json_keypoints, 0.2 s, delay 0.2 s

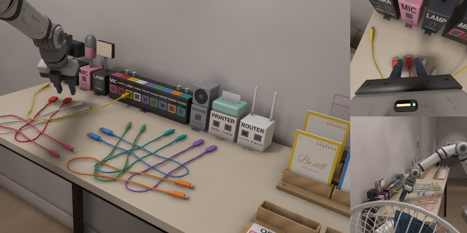R 679 63 45, 47 6 -88, 14 -99 1, 34. Camera -368 -555 508, 89 21 -41, 27 -96 8
{"arm": {"points": [623.2, 56.1, 150.7, 675.7, 90.0, 44.8, 683.1, 36.7, 45.1]}}

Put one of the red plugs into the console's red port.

{"arm": {"points": [624.1, 57.3, 121.5, 677.6, 87.8, 15.5, 683.1, 38.3, 15.8]}}
